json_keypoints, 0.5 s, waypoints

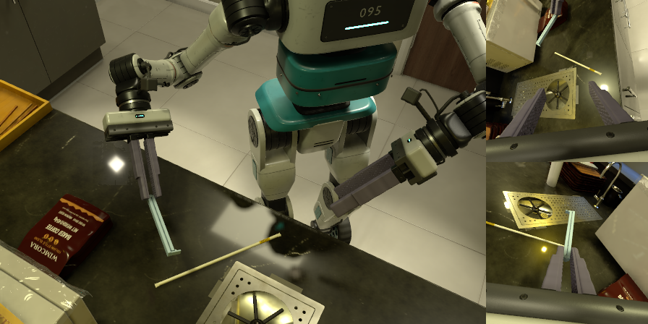R 332 -511 129, 86 -1 -50, 14 -95 27, 13. L 484 -184 193, -4 -77 -64, -71 47 -53, 80. Camera 893 -484 839, -63 18 -76, 27 96 1
{"right": {"points": [228.0, -509.8, 189.1, 329.3, -495.4, 124.2, 334.0, -526.8, 133.0]}, "left": {"points": [488.9, -91.8, 269.5, 449.1, -160.7, 166.8, 519.5, -207.7, 219.4]}}

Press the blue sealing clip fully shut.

{"right": {"points": [176.7, -583.8, 183.8, 273.9, -610.4, 116.9, 262.3, -638.5, 118.1]}, "left": {"points": [488.8, -91.9, 269.4, 449.0, -160.8, 166.7, 519.5, -207.8, 219.3]}}
